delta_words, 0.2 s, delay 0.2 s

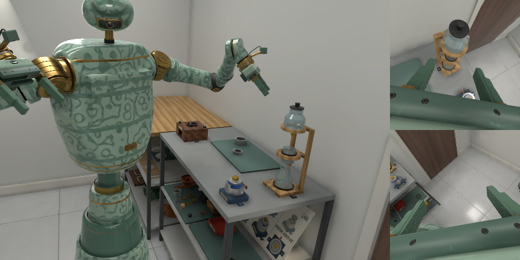R -350 199 691, 73 64 -21, -25 -4 -97, 110. L 299 246 1197, 66 73 -18, -27 1 -96, 70. Base. Camera 673, 2 34 94, 100 -5 0

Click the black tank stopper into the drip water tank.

R right 0 L left 6 away 1 tipaway 0 B500500500
